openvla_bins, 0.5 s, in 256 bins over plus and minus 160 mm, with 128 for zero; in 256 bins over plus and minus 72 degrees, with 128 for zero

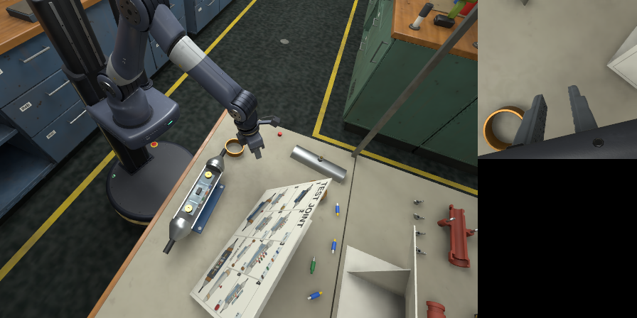R 63 -26 834, 24 55 80, 31 74 -60, 29. Base. Camera 785, 8 -56 -83

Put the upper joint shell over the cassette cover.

175 122 129 129 140 127 68 128 128 128
